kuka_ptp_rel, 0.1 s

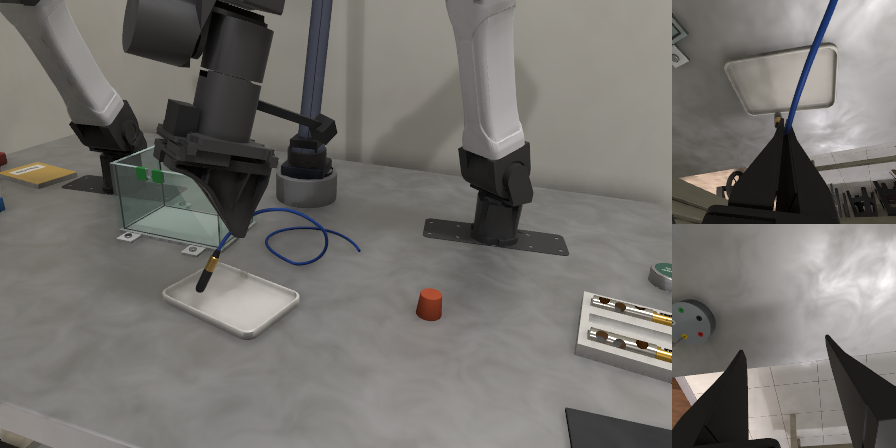R joints 0 30 66 89 90 3, 399 -297 127, -8 -1 -100, 5 100 -1, 75. L joints 47 18 90 56 92 6, 319 22 89, 21 -18 -96, 66 75 1, 2. Camera 771 225 317, -89 -20 -41, -23 97 4

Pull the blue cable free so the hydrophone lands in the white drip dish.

L: GRIP(0.0)
